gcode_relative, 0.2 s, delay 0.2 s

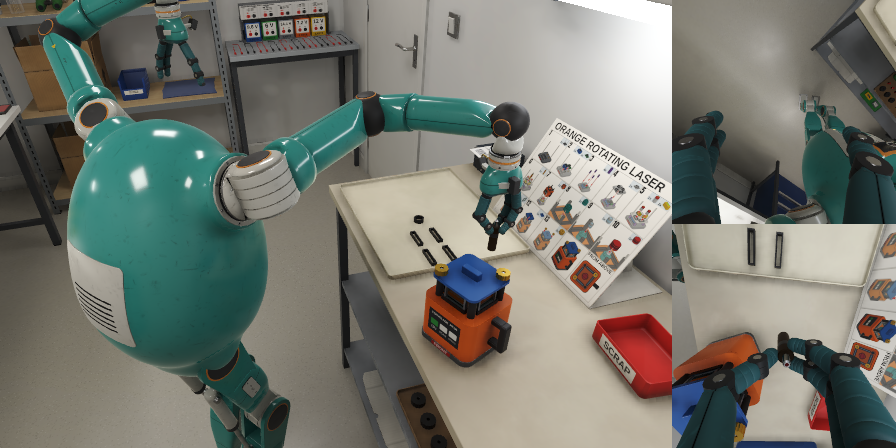R 369 -552 181, 3 -3 -100, 85 -53 4, 8, tips 0 -14 145, 12 12 147, -12 10 147. L 299 301 391, 0 0 -100, 0 -100 0, 126, tips 0 75 145, 12 -74 147, -12 -74 147. Base. Camera -519 -794 772, 67 50 -55, 58 -82 -3

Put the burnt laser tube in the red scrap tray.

T1 G91 G1 X0.0 Y0.0 Z0.0 A0.0 B0.0 C0.0 S0.0
M100 (base) 16.0 -31.6 -0.2
